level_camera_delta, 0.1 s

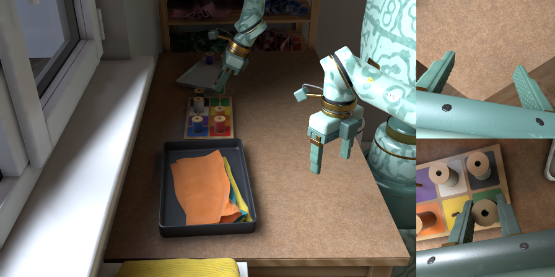R 15 639 1289, -45 89 1, 2 0 100, 30. L 248 588 811, 1 100 0, 82 0 57, 80. Base. Camera 715, -1 54 84, 100 3 0

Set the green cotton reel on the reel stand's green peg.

R500509500500500500495 L500500500 B500500500
